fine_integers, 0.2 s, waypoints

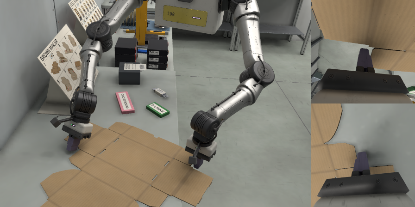R 744 -193 19, 46 -9 -88, -18 -98 0, 0. L 613 252 4, 0 0 -100, -23 -97 0, 0. Base. Camera 1438 373 762, -80 -29 -53, -37 93 5
74369,-19328,1947,29927,-2733,7421,0,61341,25188,399,-31198,3669,-78,0,0,0,0

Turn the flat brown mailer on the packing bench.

73991,-18826,1847,29920,-2718,7455,48,61168,24928,401,-31193,3660,-78,48,-3,-1,0
